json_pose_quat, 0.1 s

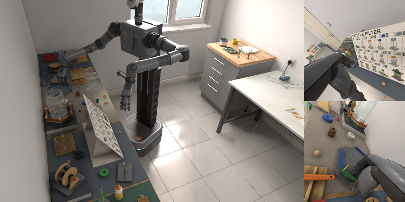R 493 -499 29, 1 -2 -100, 85 53 0, 18, tips 17 29 123, 25 65 125, 6 64 125, -13 41 62. L 544 340 272, 0 1 -100, -87 -50 0, 96, tips 17 13 122, 29 -106 123, 6 -107 125, -18 -107 121. Base. Camera 1332 1136 1143, -64 -47 -61, -63 78 6
{"right": {"position": [0.493, -0.499, 0.029], "rotation": [0.007, 0.486, 0.874, -0.005], "gripper": 0.018, "thumb": [0.017, 0.029, 0.123], "index": [0.025, 0.065, 0.125], "middle": [0.006, 0.064, 0.125], "ring": [-0.013, 0.041, 0.062]}, "left": {"position": [0.544, 0.340, 0.272], "rotation": [0.002, -0.865, 0.502, 0.004], "gripper": 0.096, "thumb": [0.017, 0.013, 0.122], "index": [0.029, -0.106, 0.123], "middle": [0.006, -0.107, 0.125], "ring": [-0.018, -0.107, 0.121]}, "base": [0.000, 0.000, 0.000]}

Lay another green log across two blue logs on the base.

{"right": {"index": [0.026, 0.065, 0.125], "ring": [-0.013, 0.040, 0.067]}}
